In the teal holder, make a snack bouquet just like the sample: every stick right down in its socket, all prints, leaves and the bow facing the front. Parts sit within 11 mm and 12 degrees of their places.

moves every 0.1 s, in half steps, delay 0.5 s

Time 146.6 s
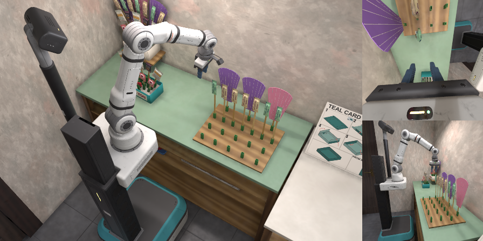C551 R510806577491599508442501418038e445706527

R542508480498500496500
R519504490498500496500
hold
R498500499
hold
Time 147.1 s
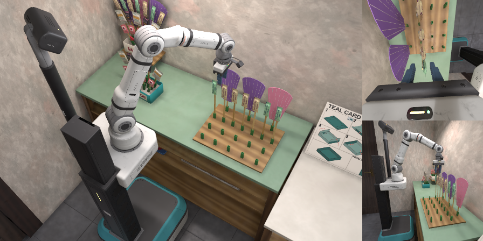C551 R533805564499600502444501417038e455710526

R500502500
R500510500
R498522499
R498536499
R500546500
R499550502
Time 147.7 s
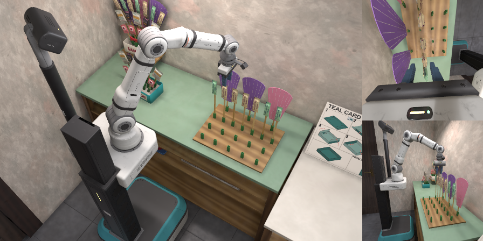C551 R537806562501600500444501417038e458711526

R500550500
R500540500
R500528500
R500514500
hold
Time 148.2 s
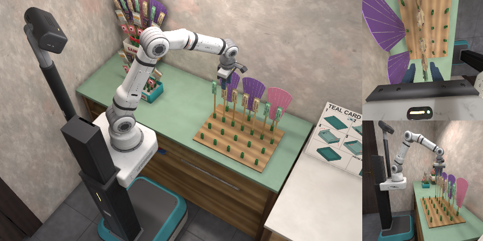C551 R537813562501600500444501417038e460713527

hold
R500498500500500500474
hold
R500500500
hold
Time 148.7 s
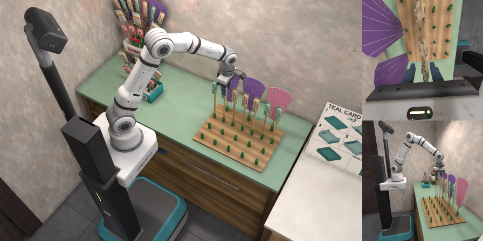C551 R537822562501600500444501417038e464715529

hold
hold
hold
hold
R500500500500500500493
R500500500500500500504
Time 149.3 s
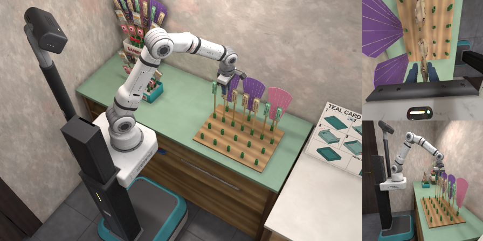C551 R537822562501600500444501417020e464715529

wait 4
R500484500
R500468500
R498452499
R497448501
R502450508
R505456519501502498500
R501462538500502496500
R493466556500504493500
